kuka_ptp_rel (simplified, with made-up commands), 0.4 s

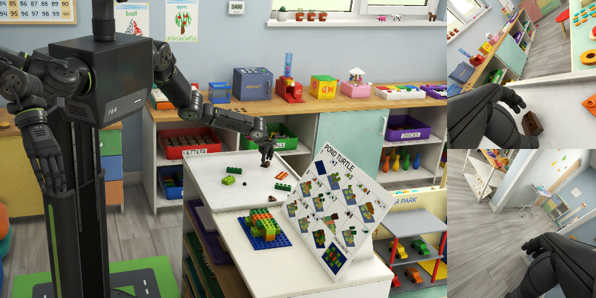R joints 56 139 -60 144 82 -44 47, 277 -441 421, -1 0 -100, 92 -39 0, 81, tips 13 -10 103, 18 89 104, 3 90 105, -11 90 102, -24 88 86. L joints -1 40 21 54 4 -55 67, 308 700 36, 0 0 -100, 0 -100 0, 46, tips 12 -10 105, 20 -69 105, 5 -69 105, -8 -33 55, -18 -33 50. Torso joints 838. Base. Camera 1013 -1094 910, -42 82 -40, 88 47 5

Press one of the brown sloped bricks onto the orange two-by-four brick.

R: PTP_REL {A1 -0.03, A2 -0.05, A3 0.04, A4 -0.01, A5 -0.03, A6 -0.03, A7 0.06}
L: PTP_REL {A1 1.02, A2 -0.17, A3 -0.46, A4 -2.18, A5 -0.47, A6 1.50, A7 0.01}
L: GRIP(46.3)
